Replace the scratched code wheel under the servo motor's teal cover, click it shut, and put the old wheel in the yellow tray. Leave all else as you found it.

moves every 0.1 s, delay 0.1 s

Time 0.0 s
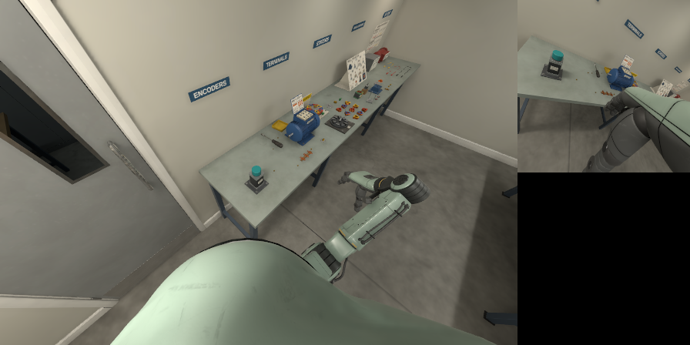C552 R597662346500600500483500599115t519487648i527625649m505626650r484626645e544646276

hold
B500500498
B500500495
B500500489
B500500483
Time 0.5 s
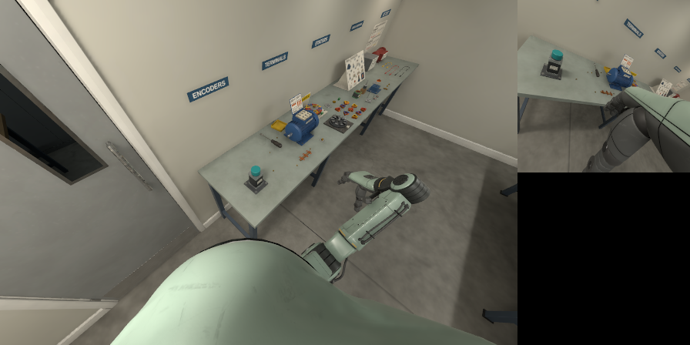C552 R597662346500600500483500599115t519487648i527625649m505626650r484626645e543646276

B500500477
R501500499 B500500472
B500500467
B500500463
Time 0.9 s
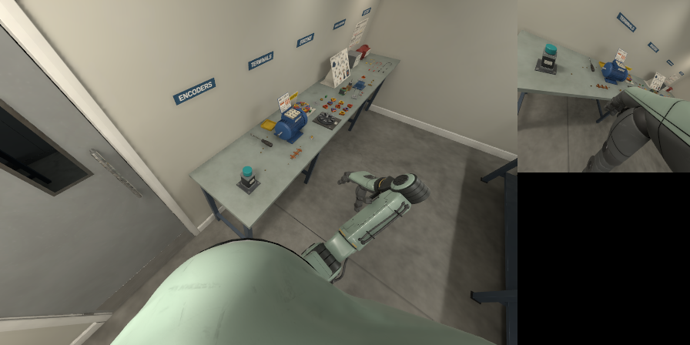C552 R597662345500600500483500599115t519487648i527625649m505626650r484626645e543646277

B500500459
B500500454
B500500450
B500500446
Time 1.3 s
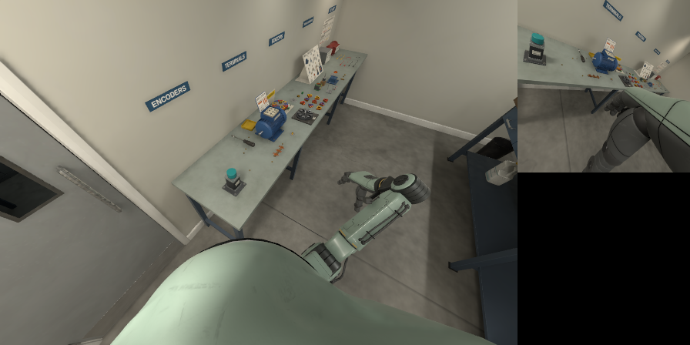C552 R597662345500600500483500599115t519487648i527625649m505626650r484626645e543646277

B500500443
B500500440
R501500499 B500500437
B500500435
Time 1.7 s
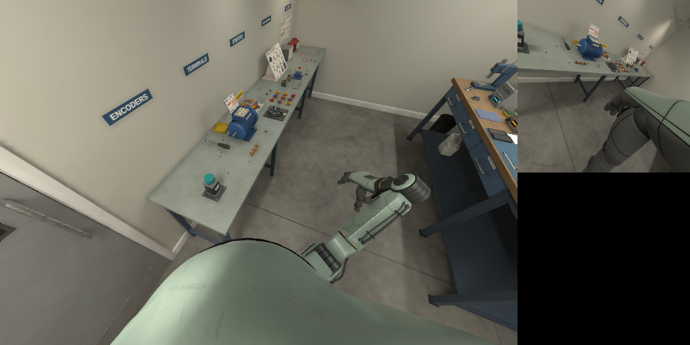C552 R597662345500600500483500599115t519487648i527625649m505626650r484626645e542646277

B500500434
B500500432
B500500431
B500500431
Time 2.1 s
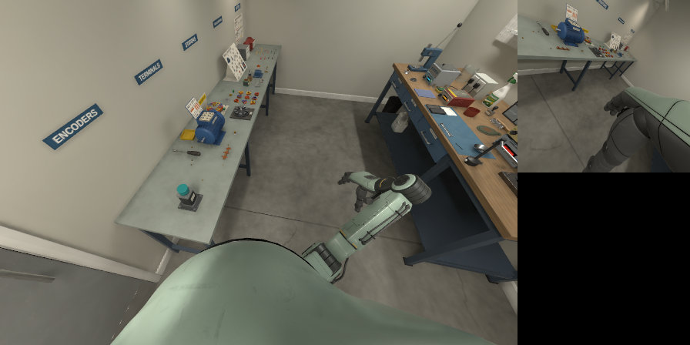C552 R597662345500600500483500599115t519487648i527625649m505626650r484626645e542646277

B500500431
B500500432
B500500433
B500500434
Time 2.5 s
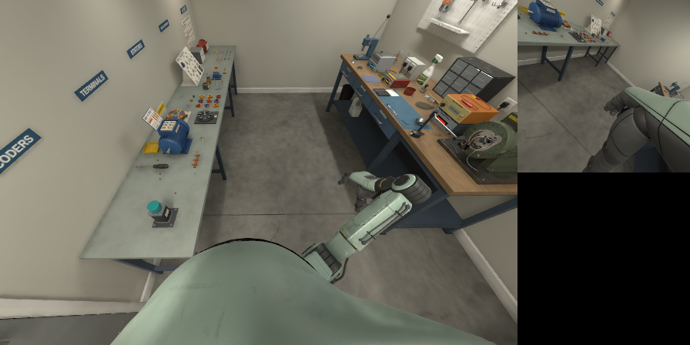C552 R597662345500600500483500599115t519487648i527625649m505626650r484626645e542646277

R499499500 B500500435
B500500437
B500500441
B500500444
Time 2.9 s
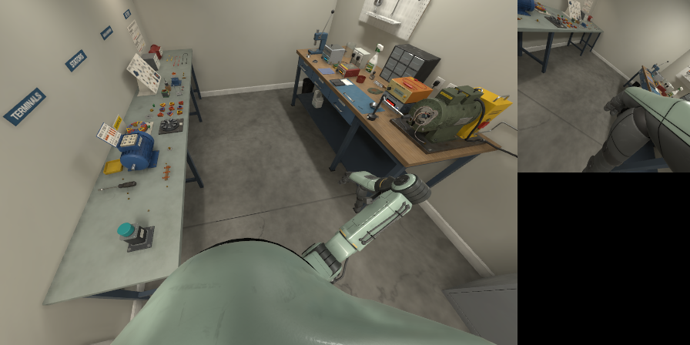C552 R597662345500600500483500599115t519487648i527625649m505626650r484626645e543646277

B500500447
B500500450
B500500455
B500500459
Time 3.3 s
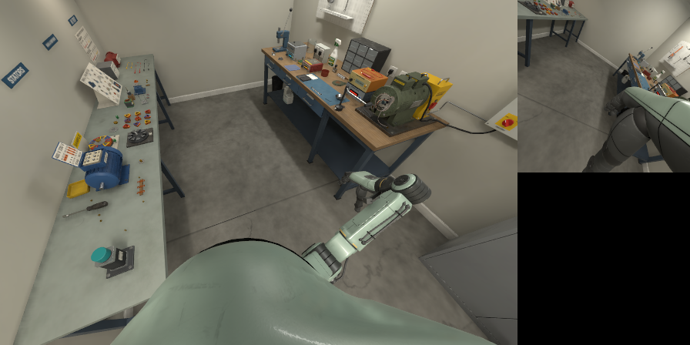C552 R597662345500600500483500599115t519487648i527625649m505626650r484626645e543646277

R499500501 B500500464
B500500468
B500500473
B500500479
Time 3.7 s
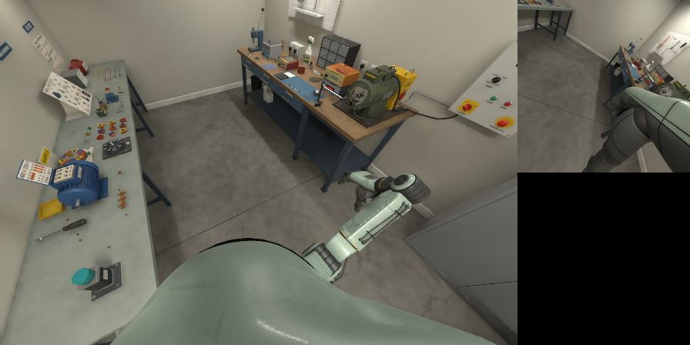C552 R597662345500600500483500599115t519487648i527625649m505626650r484626645e543646277

B500500485
R499500500 B500500490
B500500495
B502500499
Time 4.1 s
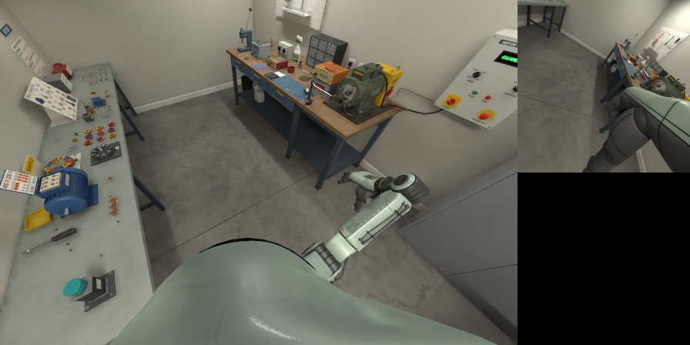C552 R597662345500600500483500599115t519487648i527625649m505626650r484626645e543646276

B505500501
B510500503
B515500504
B520500505
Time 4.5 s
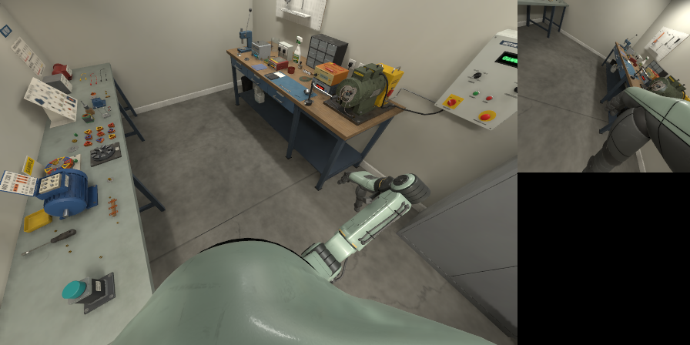C552 R597662346500600500483500599115t519487648i527625649m505626650r484626645e544646276

R499500502 B525500506
B529500507
B533500508
B537500509
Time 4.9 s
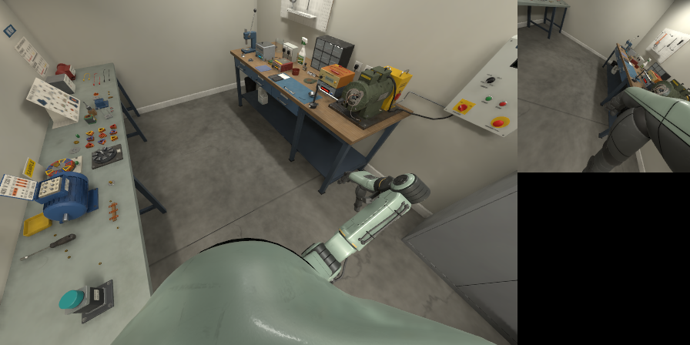C552 R597662346500600500483500599115t519487648i527625649m505626650r484626645e544646275

B541500510
B545501510
B549501511
B552501510
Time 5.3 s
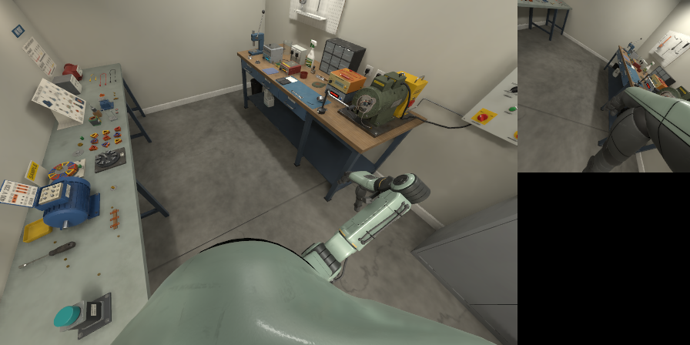C552 R597662346500600500483500599115t519487648i527625649m505626650r484626645e544646274

B554501511
B557501512
B559501512
B561501513
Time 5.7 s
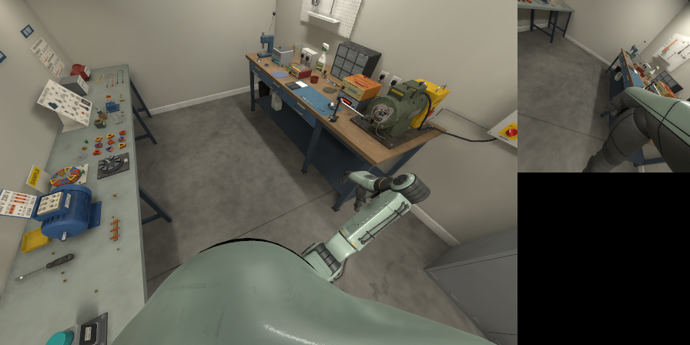C552 R597662346500600500483500599115t519487648i527625649m505626650r484626645e544646273

B563501514
B564501514
B565501514
B565501514
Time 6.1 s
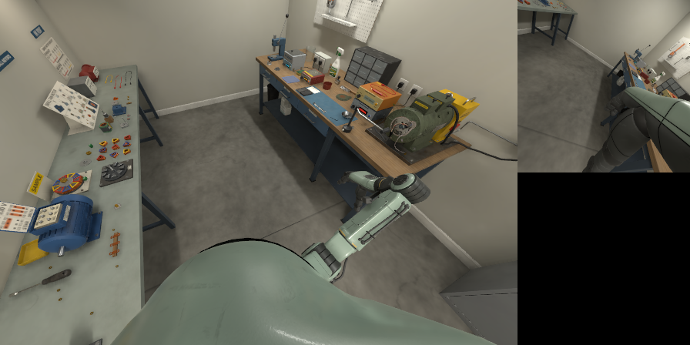C552 R597662346500600500483500599115t519487648i527625649m505626650r484626645e544646272

B566501514
B565501514
B565501514
B564501514
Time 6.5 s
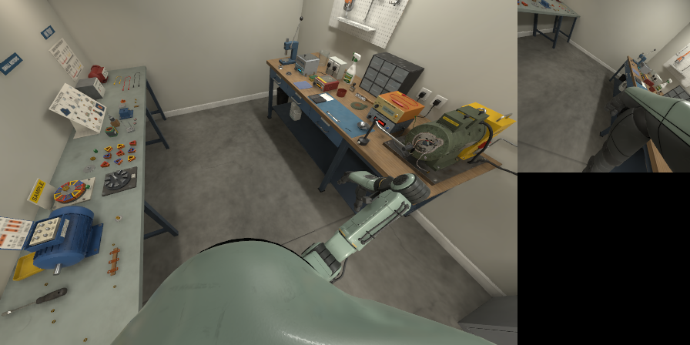C552 R597662346500600500483500599115t519487648i527625649m505626650r484626645e544646272

B563501513
B561501513
B559501513
B557500512
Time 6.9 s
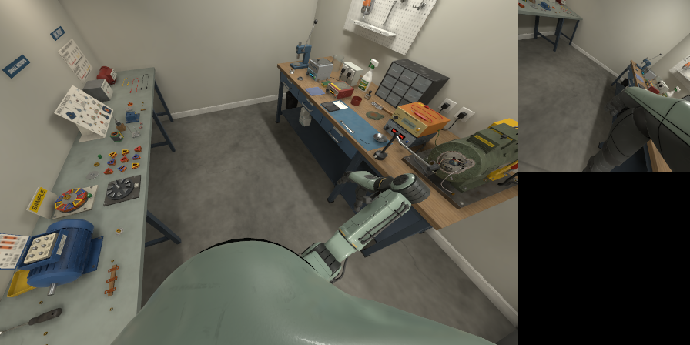C552 R597662345500600500483500599115t519487648i527625649m505626650r484626645e544646273

B555500511
B552500512
B548501513
B545501511
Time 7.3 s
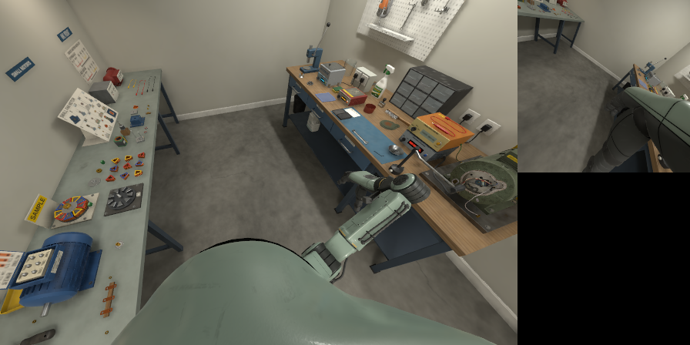C552 R597662345500600500483500599115t519487648i527625649m505626650r484626645e544646273

B541500508
B538500506
B533500508
B529500508
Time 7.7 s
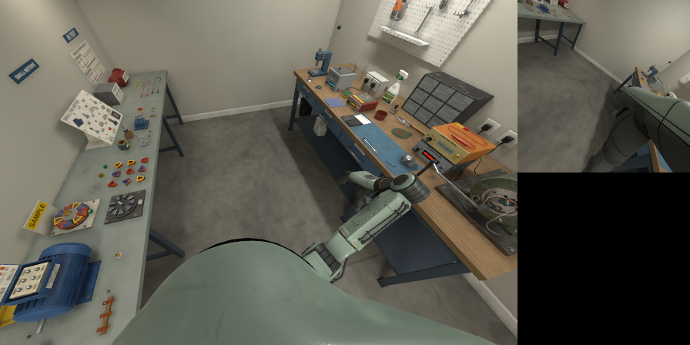C552 R597662345500600500483500599115t519487648i527625649m505626650r484626645e544646274

B524500506
B520500505
B515500504
B511500503
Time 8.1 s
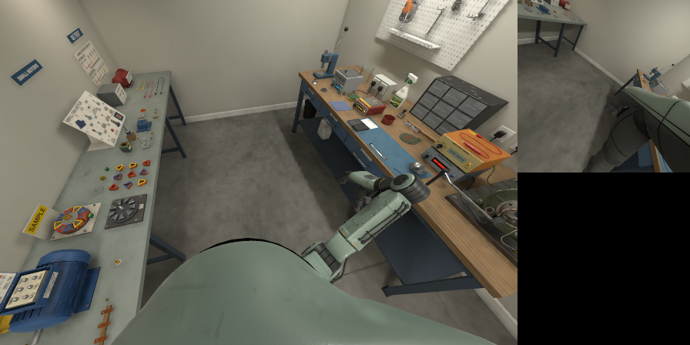C552 R597662345500600500483500599115t519487648i527625649m505626650r484626645e544646275

B506500502
hold
B500500504
B501500509
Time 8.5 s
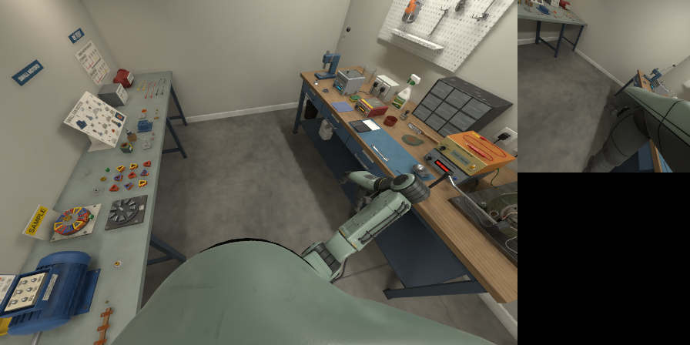C552 R597662345500600500483500599115t519487648i527625649m505626650r484626645e544646276

B503500514
B504500518
B505500522
R499500501 B506500526
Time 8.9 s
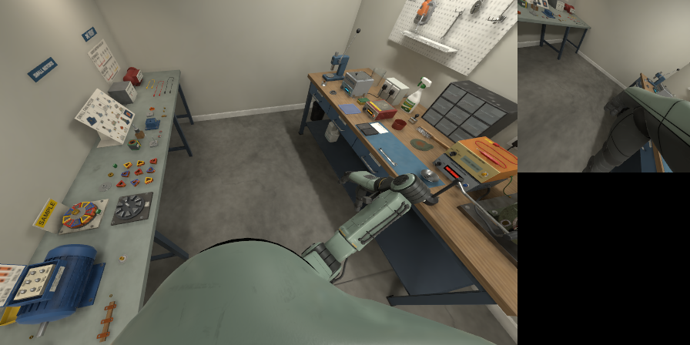C552 R597662345500600500483500599115t519487648i527625649m505626650r484626645e544646276

B507500530
B507500534
B508500539
B509501542
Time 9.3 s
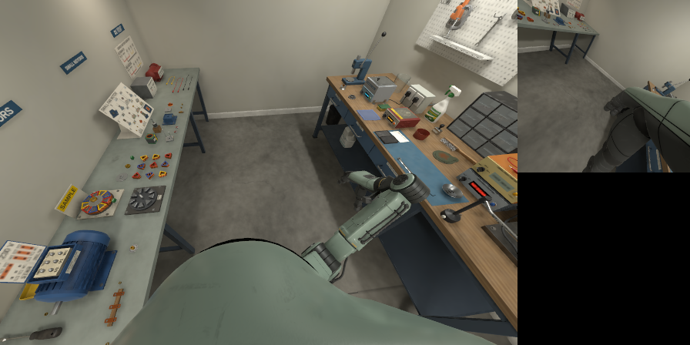C552 R596662346500600500483500599115t519487648i527625649m505626650r484626645e544646275

B510501546
B511501549
R499500500 B511501552
B512501554
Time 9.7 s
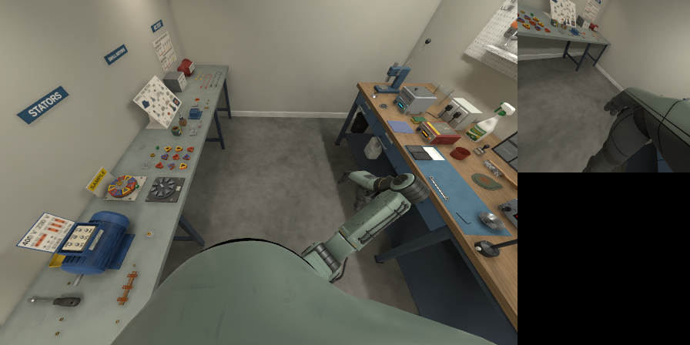C552 R596662346500600500483500599115t519487648i527625649m505626650r484626645e545646275

B512501557
B513501560
B514501562
R499500501 B514501564
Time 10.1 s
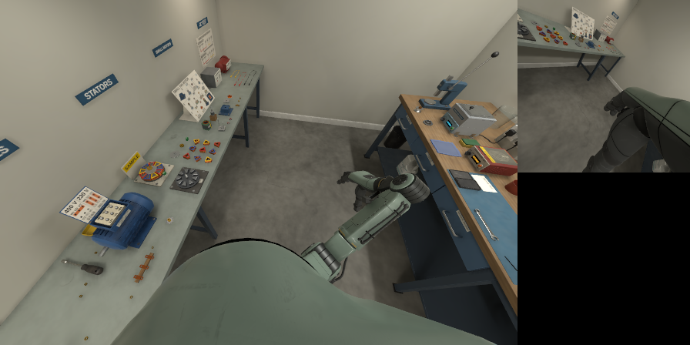C552 R596662346500600500483500599115t519487648i527625649m505626650r484626645e545646275

R499500501 B514501566
B514501568
B515501568
B515501569
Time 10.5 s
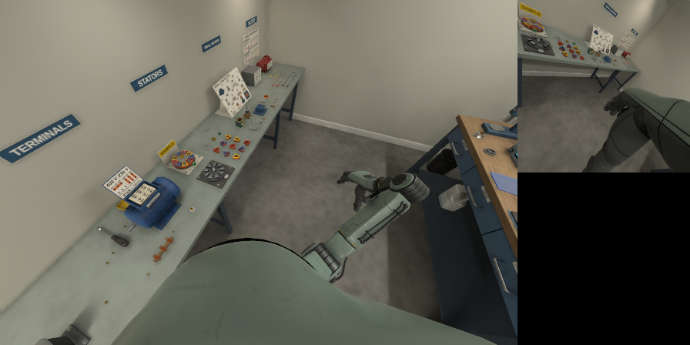C552 R596662346500600500483500599115t519487648i527625649m505626650r484626645e545646274

B515501569
B515501570
B515501570
B515501570
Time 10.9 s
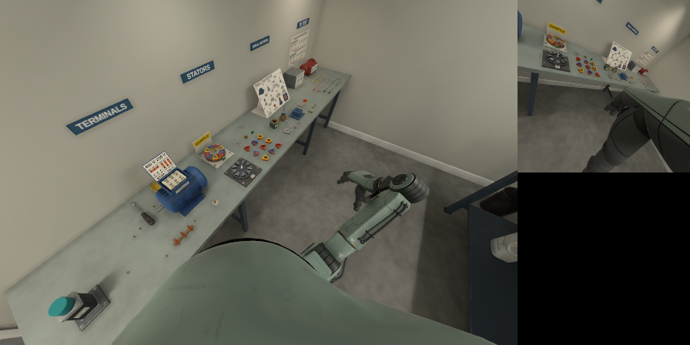C552 R596662346500600500483500599115t519487648i527625649m505626650r484626645e545646274

B515501569
B514501568
B514501566
B514501565
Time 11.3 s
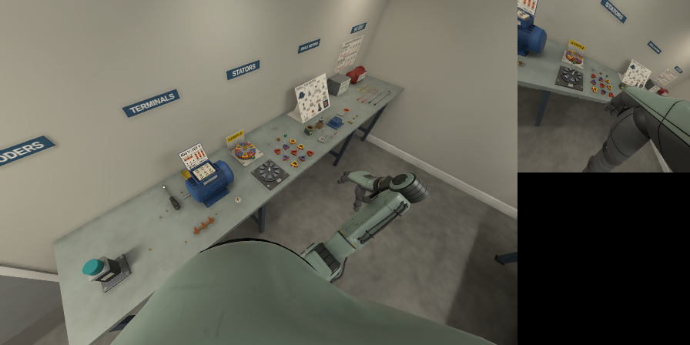C552 R596662346500600500483500599115t519487648i527625649m505626650r484626645e545646274

B514501563
B513501561
B512501558
B512501556
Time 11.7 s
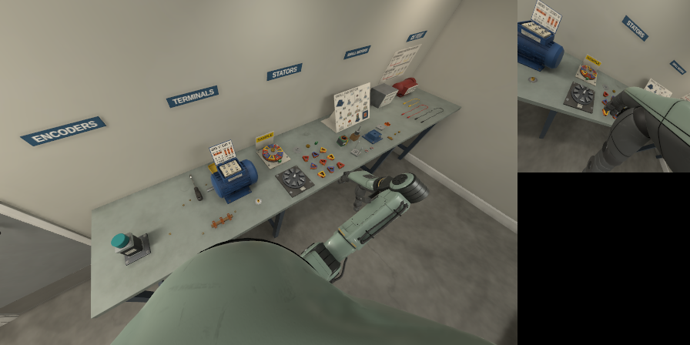C552 R596662346500600500483500599115t519487648i527625649m505626650r484626645e545646275

B512501553
B511501550
R500500500 B510501547
B509501543
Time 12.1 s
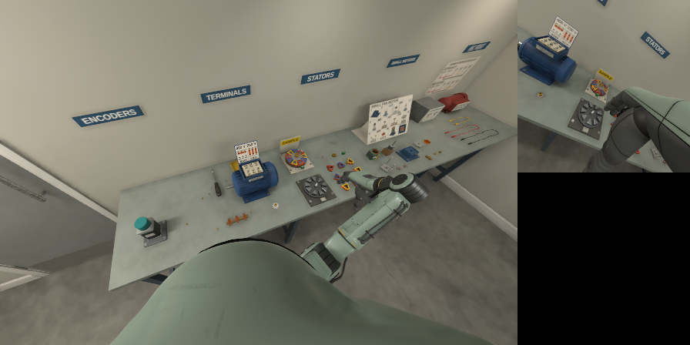C552 R596662346500600500483500599115t519487648i527625649m505626650r484626645e544646275

B508501539
B507501536
B507501532
B506501528
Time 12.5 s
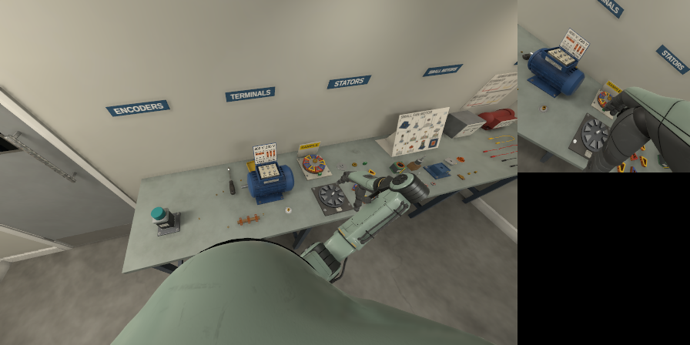C552 R596662346500600500483500599115t519487648i527625649m505626650r484626645e544646276

B505501523
R501500499 B504501519
B503501514
R501499498 B502501510
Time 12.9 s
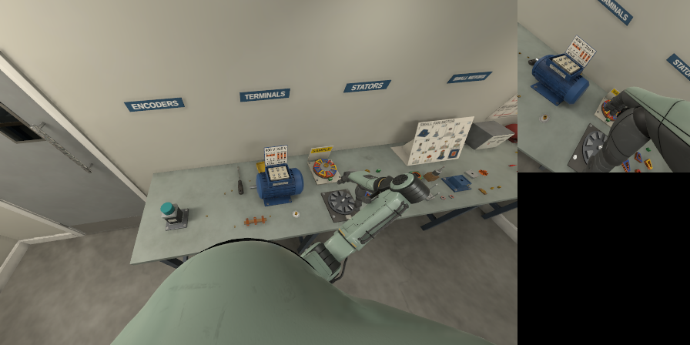C552 R597662346500600500483500599115t519487648i527625649m505626650r484626645e544646276

B501501506
hold
R500500500
hold
hold
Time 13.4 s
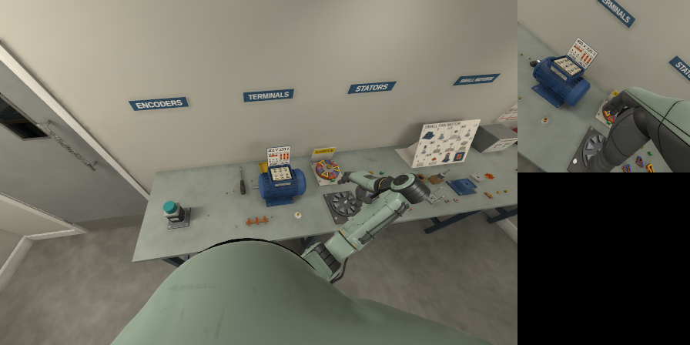C552 R597662346500600500483500599115t519487648i527625649m505626650r484626645e544646276

R500501500 B500500500
R500505500e500505500
R500511500e500512500
R500517500e500518500
R500521500e500521500
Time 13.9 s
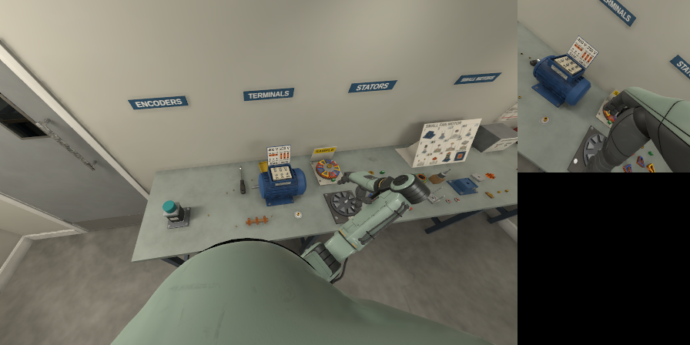C552 R597662346500600500483500599115t519487648i527625649m505626650r484626645e544646276

R500525500e498523499
R499526500e498523499
R499523500e499522499
R500520500e500521500
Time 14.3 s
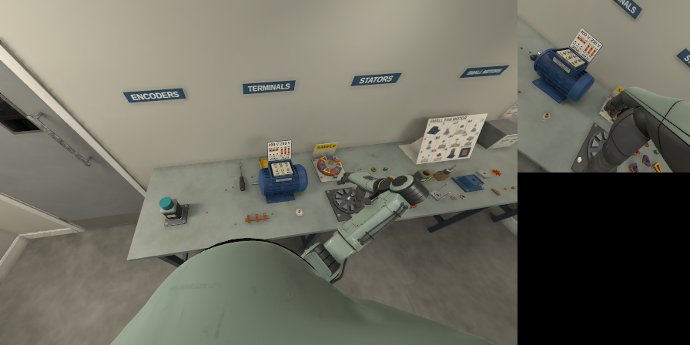C552 R597663346500600500483500599115t519487648i527625649m505626650r484626645e543647276

R500520500e500521500
R500521500e500521500
R500520500e500521500
R500520499e500521500
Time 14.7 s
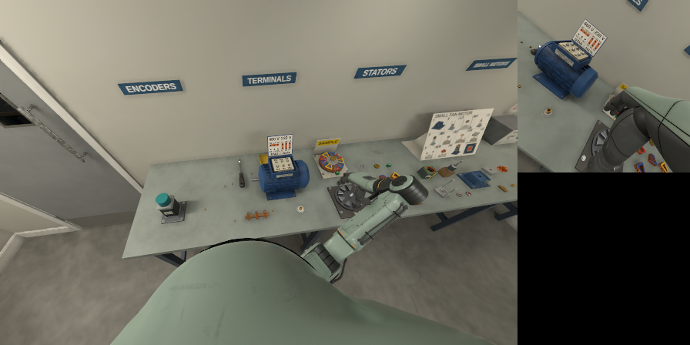C552 R597664346500600500483500599115t519487648i527625649m505626650r484626645e543647276

R500521499e500521500
R500520500e500521500
R500521500e500521500
R499521500e500521500
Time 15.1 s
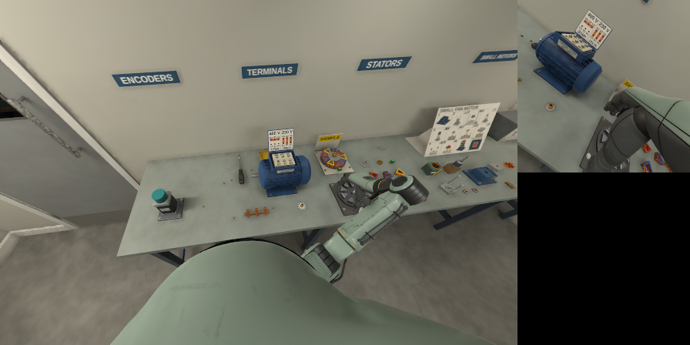C552 R597663345500600500483500599115t519487648i527625649m505626650r484626645e543647276

R499521500e500521500
R500518500e501520501
R500513500e502518502
R500507500e502511501
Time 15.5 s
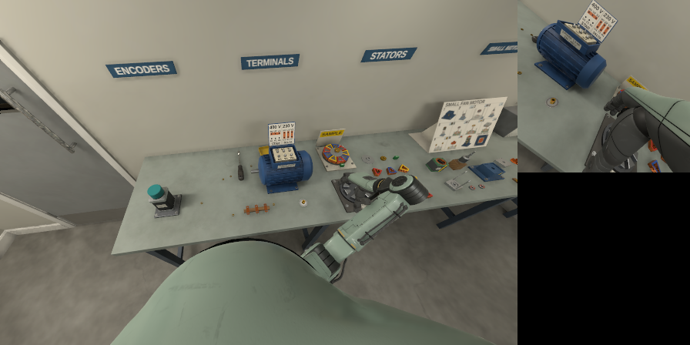C552 R597663345500600500483500599115t519487648i527625649m505626650r484626645e543647276

hold
hold
hold
hold
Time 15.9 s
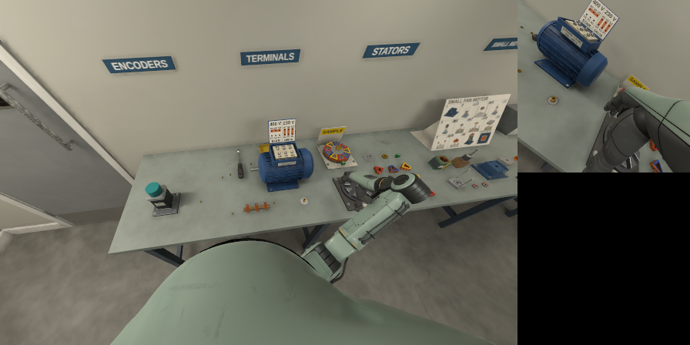C552 R597661345500600500483500599115t519487648i527625649m505626650r484626645e544646276

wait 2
Ri501500500r500492501
Ri502500500m501500500r500462497
Ri503500500m502500500r502429468
Rm503500500r502437444
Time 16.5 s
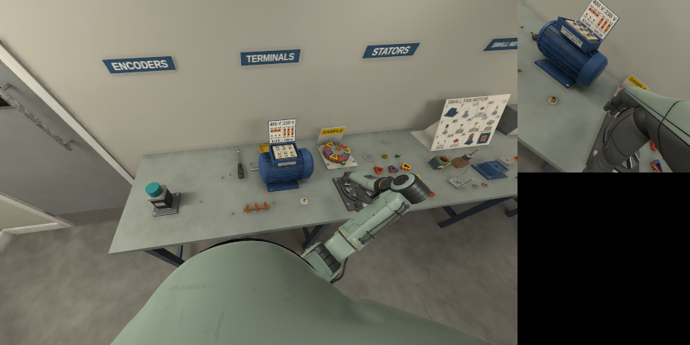C552 R597662345500600500483500599115t519487648i528625649m505626650r484611646e544646276

Rr504468442
Rr501493466
hold
hold
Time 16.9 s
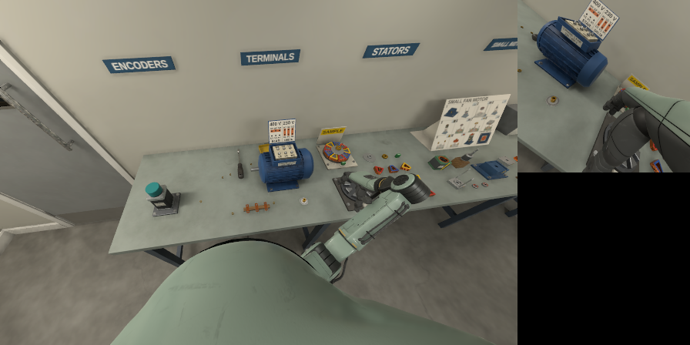C552 R597662345500600500483500599115t519487647i530625649m508626650r486549583e544646276

R493499503503496497500t500503501i500494501m500497500
R484497506506492494500t500506501i500491501m500493500
R477496507508489492500t500509501i500489500m500491500
R473496508509488492500t500510500i500490500m500490500
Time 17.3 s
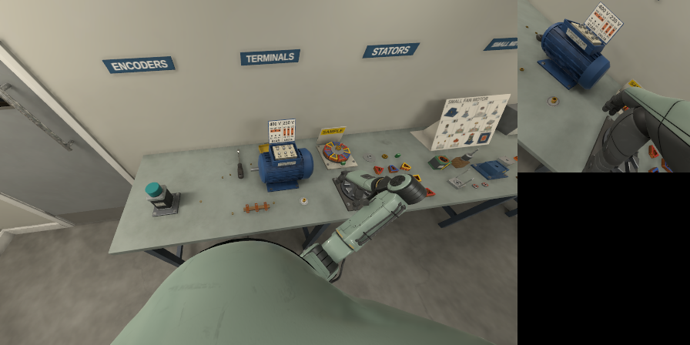C552 R594661347504600504477497597112t520490648i530619650m508622650r486548580e541648276

R470496507509487492500t500510500i500490500m500490500
R468495506509486491500t500510500i500495500m500489500
R465494505508486491500t500505500i500496500m500495500
R461494504507486492500t500505500m500496500
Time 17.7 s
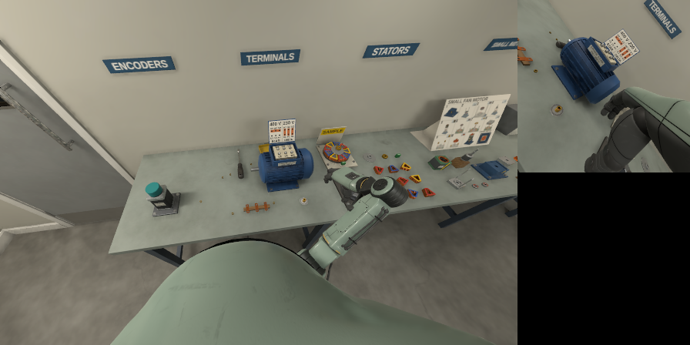C552 R581659351516597520457489590086t520503649i530607650m508609650r486548580e532653273

R455493503506485493500t500513500i500493500m500494499r500500498
R452493501505484494500t500501500i501500500m500499500r501500500
R449492500503484497500t500498500m500500501
R447492499500485499500i500503500m500502501r500500501
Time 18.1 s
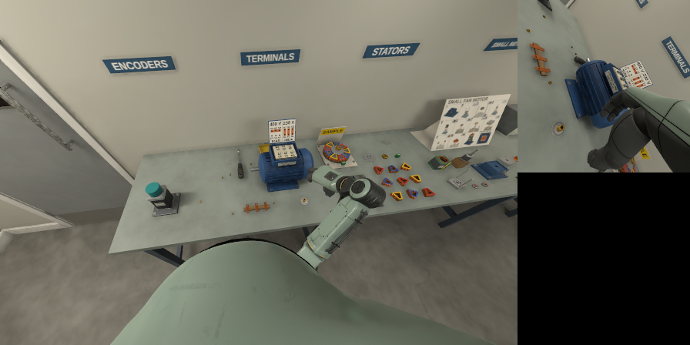C552 R562655353522592533437487577071t520512649i530602650m508603649r486548579e522658270

R446492499499486500500
R446492498499488501500
R446492496499490502500
R447492496499491503500
